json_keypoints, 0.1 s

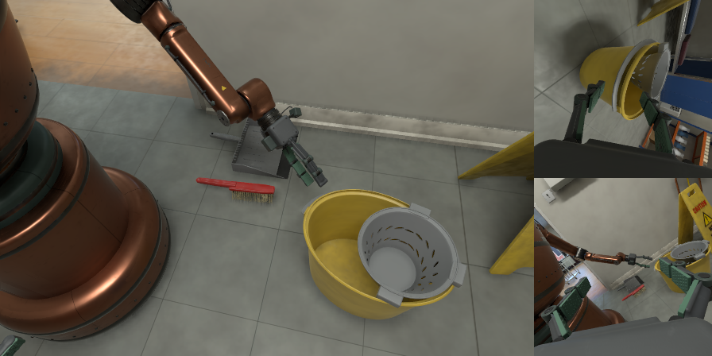R 459 -282 602, 21 97 -7, 93 -22 -29, 138. L 675 247 293, 68 -42 -61, 41 -47 78, 79. Camera 705 -260 1026, -17 54 -82, 97 22 -5
{"right": {"points": [433.2, -398.8, 610.5, 385.3, -264.1, 625.0, 532.4, -299.5, 579.5]}, "left": {"points": [594.2, 297.2, 365.7, 695.6, 223.9, 331.5, 654.9, 270.1, 254.3]}}

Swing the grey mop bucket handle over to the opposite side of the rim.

{"right": {"points": [433.1, -398.9, 610.7, 385.1, -264.2, 625.0, 532.3, -299.7, 579.6]}, "left": {"points": [573.2, 311.3, 420.7, 683.0, 228.7, 403.0, 626.7, 293.4, 294.1]}}
